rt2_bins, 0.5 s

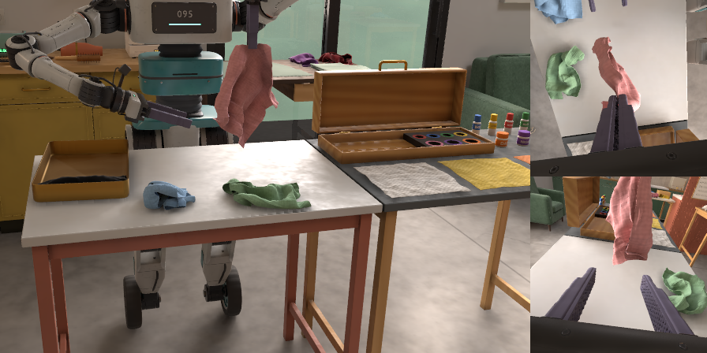R 456 -53 169, -2 94 -33, 100 2 0, 70. L 457 138 376, 0 0 -100, -100 -1 0, 2. Base. Camera 2111 -300 618, -90 27 -35, 27 96 3

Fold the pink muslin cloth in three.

0 128 127 128 132 128 127 117 127 126 128 128 128 128 255 128 128 128
